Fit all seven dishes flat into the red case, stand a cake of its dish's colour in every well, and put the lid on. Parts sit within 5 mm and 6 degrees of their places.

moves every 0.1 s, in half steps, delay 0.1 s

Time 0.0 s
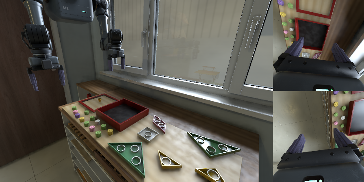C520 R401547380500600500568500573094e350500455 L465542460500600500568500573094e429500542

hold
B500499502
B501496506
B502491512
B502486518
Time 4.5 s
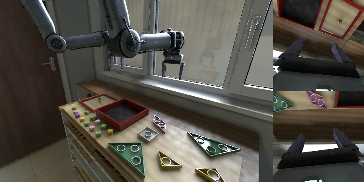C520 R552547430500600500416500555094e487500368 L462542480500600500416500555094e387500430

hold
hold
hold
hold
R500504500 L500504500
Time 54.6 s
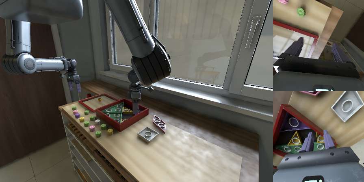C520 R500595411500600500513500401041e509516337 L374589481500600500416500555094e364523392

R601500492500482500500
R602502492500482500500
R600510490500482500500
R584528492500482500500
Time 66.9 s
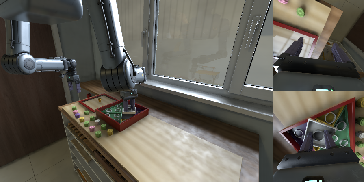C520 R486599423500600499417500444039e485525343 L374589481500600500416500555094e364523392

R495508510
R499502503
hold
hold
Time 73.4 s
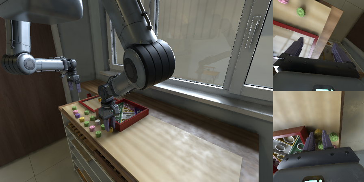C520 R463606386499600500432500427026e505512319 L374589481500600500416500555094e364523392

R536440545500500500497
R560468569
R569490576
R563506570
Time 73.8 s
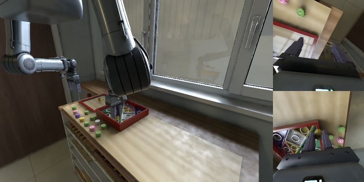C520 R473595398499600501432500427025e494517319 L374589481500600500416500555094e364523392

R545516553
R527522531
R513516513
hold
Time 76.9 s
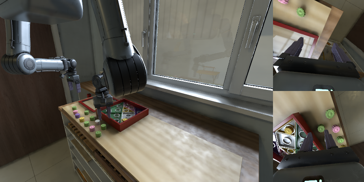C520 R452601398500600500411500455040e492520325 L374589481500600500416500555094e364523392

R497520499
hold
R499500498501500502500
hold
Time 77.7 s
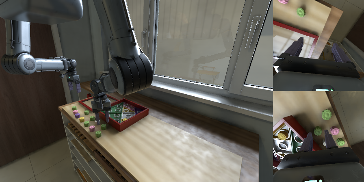C520 R451606397500600500409500458040e495519327 L374589481500600500416500555094e364523392

R501524502
R503522501500500500497
R500520500
R500516500
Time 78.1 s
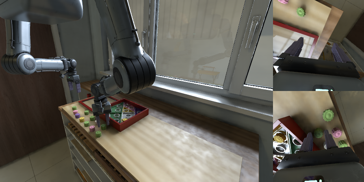C520 R451611398500600500409500458040e497520330 L374589481500600500416500555094e364523392

R500508500
R500502500500500500497
hold
R500500500500500500497
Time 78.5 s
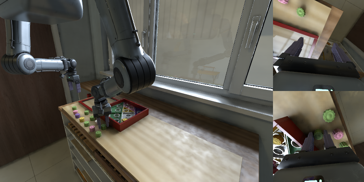C520 R451613398500600500409500458034e497520331 L374589481500600500416500555094e364523392

hold
R500500500500500500497
hold
R499500498500500500497
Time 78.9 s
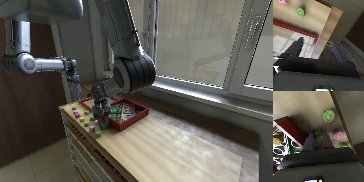C520 R451613398500600500409500458028e497520331 L374589481500600500416500555094e364523392

hold
R500500500
R500500500500500500497
R500492500
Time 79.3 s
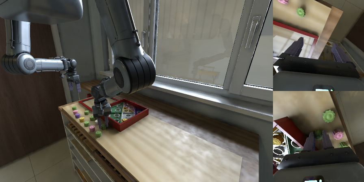C520 R451613397500600500409500459026e497520331 L374589481500600500416500555094e364523392

R500476500
R501454502500500500497
R502432508
R513432527500508500500
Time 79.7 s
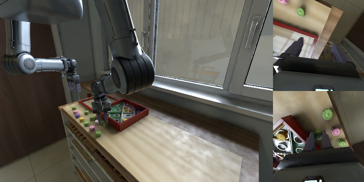C520 R451605398500600500409500458025e496519328 L374589481500600500416500555094e364523392

R528452554500520500500
R538474572499528498500
R541490579499534498500
R540498577500534500500
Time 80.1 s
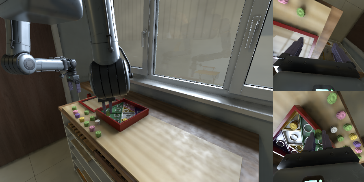C520 R457596410500600500403500474024e482522327 L374589481500600500416500555094e364523392

R538504572500530500500
R529510556500522500500
R520514536500514500500
R512512517500508500500
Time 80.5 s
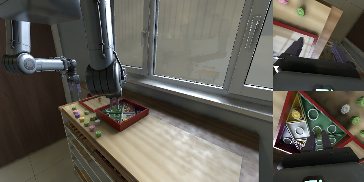C520 R465597424499600500400499494024e475526338 L374589481500600500416500555094e364523392

R504506505
hold
hold
hold
hold
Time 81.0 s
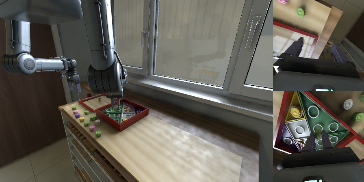C520 R465599426499600500400499496024e476526341 L374589481500600500416500555094e364523392

R502518499502500499500
R502536499
R504540499
R501536502502500499500e530498513
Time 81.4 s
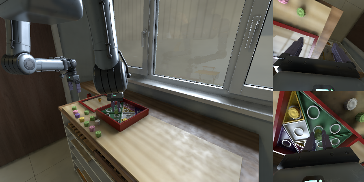C520 R466604426500600501400500496024e479526341 L374589481500600500416500555094e364523392

R500530500e525498513
R502520499500500500512
R500510500
R498504501
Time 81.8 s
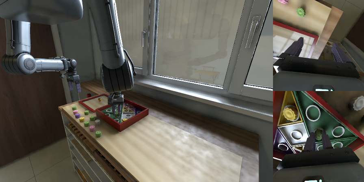C520 R466610426500600501400500496024e484525344 L374589481500600500416500555094e364523392

hold
hold
hold
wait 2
R500482500
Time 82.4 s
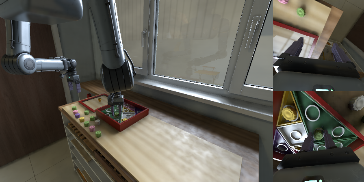C520 R466610426500600501400500496036e484525344 L374589481500600500416500555094e364523392

R496464499500502500504
R473456496500506500500
R447456492500512500500
R421468490500520500500
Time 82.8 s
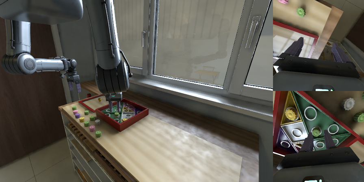C520 R462602425500600501400500500038e480525341 L374589481500600500416500555094e364523392

R405486487498526501500
R399498487498528501500
R401502486500526500500
R410510488500524500500
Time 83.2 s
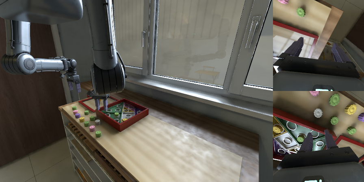C520 R441599422500600500402500519040e477526341 L374589481500600500416500555094e364523392

R425520489500522500500
R449528493501516502500
R478528497501510502500
R493518498
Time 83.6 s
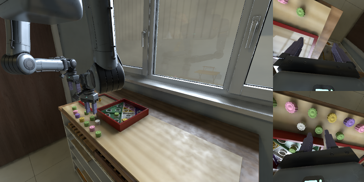C520 R427604420500600500406500534040e475526346 L374589481500600500416500555094e364523392

hold
hold
hold
R503512501498500501500
R503524503
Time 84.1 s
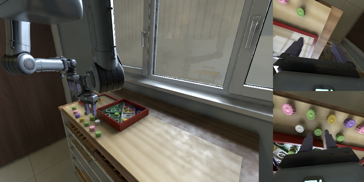C520 R426605420500600500406500535040e475526347 L374589481500600500416500555094e364523392

R503524501
R502520499500500500497
R502520499
R500518500
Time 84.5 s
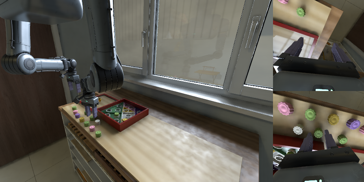C520 R427610420500600500406500535040e474526348 L374589481500600500416500555094e364523392

R498508501500500500497
R500502500
R500500500500500500497
hold
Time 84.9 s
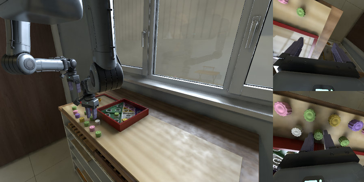C520 R427613420500600499406500535034e474526349 L374589481500600500416500555094e364523392

R500500500500500500497
hold
R500500500500500500497
hold
hold
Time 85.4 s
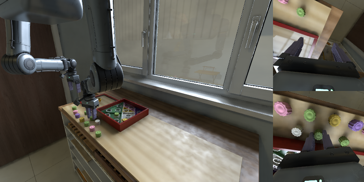C520 R427613420500600499406500535028e474526349 L374589481500600500416500555094e364523392

R500484500500500500497
R501464502
R504442501
R513430502500500500497
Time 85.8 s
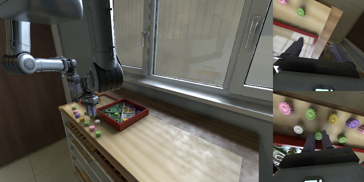C520 R427607420500600499406500535026e474526348 L374589481500600500416500555094e364523392

R544440511
R572462521
R585484523
R580502520
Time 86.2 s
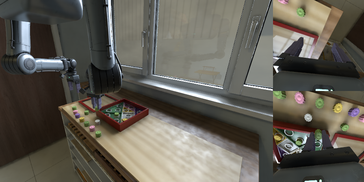C520 R438596423499600500406499535025e474526342 L374589481500600500416500555094e364523392

R557514513
R532518508500500500497
R514512504
hold
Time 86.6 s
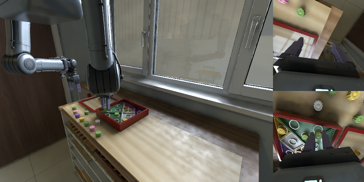C520 R449599426499600499406499535025e473526341 L374589481500600500416500555094e364523392

hold
R500500500
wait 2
R501518502
R503536501
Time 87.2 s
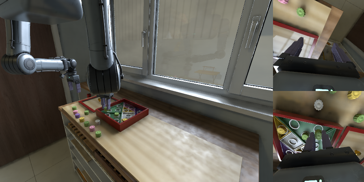C520 R450599426499600500406500535024e474526341 L374589481500600500416500555094e364523392

R503538501
R501534502
R500528500
R500522500500502500512e511500509
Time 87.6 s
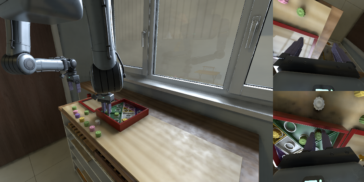C520 R450608426499600499406500535024e475526344 L374589481500600500416500555094e364523392

R500512500
hold
hold
hold
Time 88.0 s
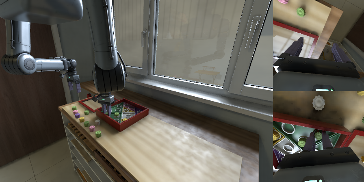C520 R450610426500600499406500535032e477526346 L374589481500600500416500555094e364523392

hold
hold
hold
R500484500
R499462498500500500504
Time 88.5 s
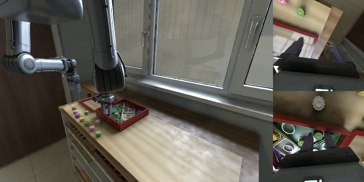C520 R450609426499600499406500535036e476526346 L374589481500600500416500555094e364523392

R496440493
R491430484
R470452455
R454484429
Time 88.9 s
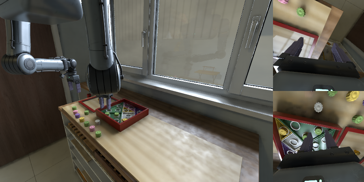C520 R448596424499600500407499536040e474526340 L374589481500600500416500555094e364523392

R452518425
R464542440502500499500
R481546468
R492538490
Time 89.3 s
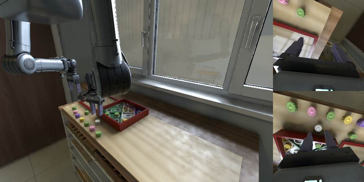C520 R439601409500600500406500535040e481524333 L374589481500600500416500555094e364523392

R496522499
hold
R500500500
hold
